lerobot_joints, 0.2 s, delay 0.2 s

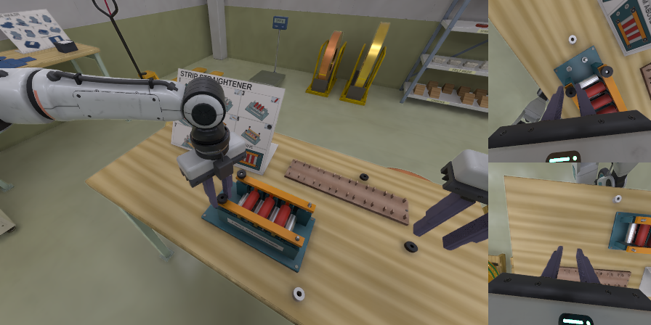R joints -14 116 17 128 111 -76 70, 330 -330 177, 0 1 -100, 46 89 1, 35. L joints 99 30 -99 109 95 -83 -58, 411 93 118, 1 0 -100, 70 -72 1, 31. Torso joints 347. Base. Camera 151 8 517, 69 7 -72, 10 -100 0
{"right_j1.pos": -14.2, "right_j2.pos": 115.6, "right_j3.pos": 17.2, "right_j4.pos": 128.5, "right_j5.pos": 111.2, "right_j6.pos": -75.7, "right_j7.pos": 70.2, "right_grip.pos": 27, "left_j1.pos": 98.6, "left_j2.pos": 30.2, "left_j3.pos": -98.9, "left_j4.pos": 108.9, "left_j5.pos": 95.0, "left_j6.pos": -83.2, "left_j7.pos": -58.1, "left_grip.pos": 24, "t1.pos": 346.5, "forward.pos": 0.0, "left.pos": 0.0, "turn_left.pos": 0.0}

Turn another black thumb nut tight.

{"right_j1.pos": -14.5, "right_j2.pos": 115.7, "right_j3.pos": 17.3, "right_j4.pos": 128.4, "right_j5.pos": 111.1, "right_j6.pos": -75.5, "right_j7.pos": 70.2, "right_grip.pos": 27, "left_j1.pos": 98.7, "left_j2.pos": 27.1, "left_j3.pos": -99.3, "left_j4.pos": 107.3, "left_j5.pos": 96.0, "left_j6.pos": -83.1, "left_j7.pos": -55.3, "left_grip.pos": 23, "t1.pos": 347.8, "forward.pos": 0.0, "left.pos": 0.0, "turn_left.pos": 0.0}
